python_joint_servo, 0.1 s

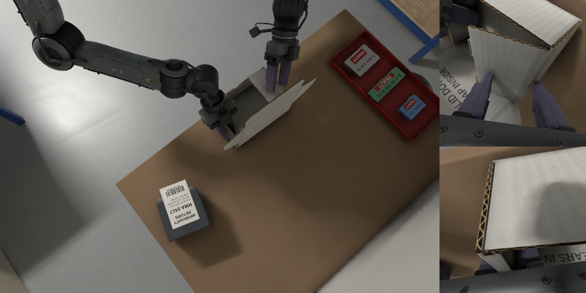R joints 18 18 -45 86 -9 -65 56, 540 -107 22, 50 -1 -87, 1 100 -1, 19. L joints 6 11 -11 96 -47 -46 73, 531 82 102, 51 -48 -71, 2 84 -55, 56. Torso joints 571. Base. Camera 729 -296 939, -18 15 -97, 63 78 0
right.servo_j([0.310, 0.322, -0.780, 1.502, -0.155, -1.134, 0.972])
right.gripper.move(0.019)
left.servo_j([0.100, 0.185, -0.193, 1.684, -0.829, -0.798, 1.276])
left.gripper.move(0.056)
torso.move(0.571)
base.move(0.000, 0.000, 0.000)

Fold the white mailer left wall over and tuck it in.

right.servo_j([0.318, 0.331, -0.810, 1.499, -0.124, -1.123, 0.975])
right.gripper.move(0.018)
left.servo_j([0.099, 0.186, -0.193, 1.683, -0.827, -0.791, 1.272])
